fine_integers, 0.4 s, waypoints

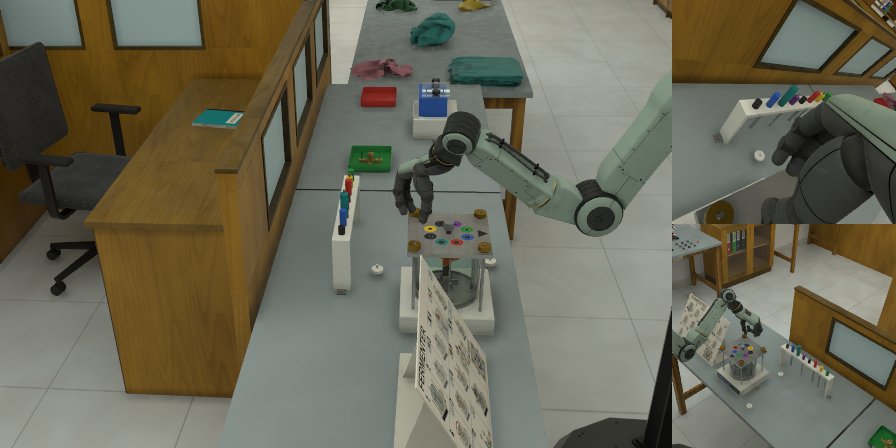R 564 -311 282, 0 0 -100, 15 -99 0, 36, tips 19 28 149, 31 84 150, 8 83 150, -13 48 79. Base. Camera 1325 1107 1151, -32 -81 -49, -92 39 -3
56443,-31102,28239,31312,2441,-55,3635,1899,2825,14868,3099,8403,14990,776,8338,14985,-1336,4824,7930,0,0,0

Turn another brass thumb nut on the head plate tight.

53936,-35714,28706,30032,9316,4,3669,1918,2834,14870,3108,8476,14972,773,8332,14988,-1338,4818,7933,-6,0,-2
